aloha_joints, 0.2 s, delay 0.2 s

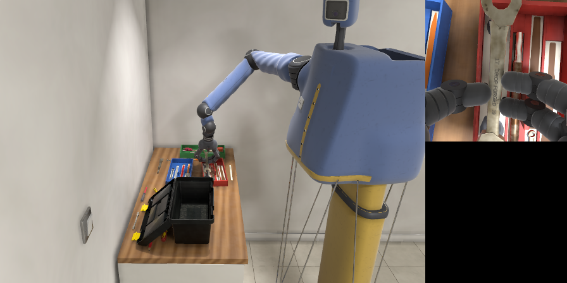R joints 73 84 -110 111 -63 -31 -60, 444 -699 75, 0 -30 -95, -100 7 -2, 9, tips 0 -17 159, 15 14 160, -15 14 160. Torso joints 903. Base. Camera 718 1294 1061, -14 -91 -39, -99 15 1
[1.266, 1.466, -1.926, 1.946, -1.102, -0.542, -1.039, 0.06, 0.000, -0.017, 0.159, 0.015, 0.014, 0.160, -0.015, 0.014, 0.160, 0.903, 0.000, 0.000, 0.000]

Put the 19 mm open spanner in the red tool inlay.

[1.231, 1.446, -1.936, 1.916, -1.048, -0.550, -1.054, 0.00, 0.000, -0.001, 0.148, 0.015, 0.002, 0.153, -0.015, 0.001, 0.153, 0.903, 0.000, 0.000, 0.000]
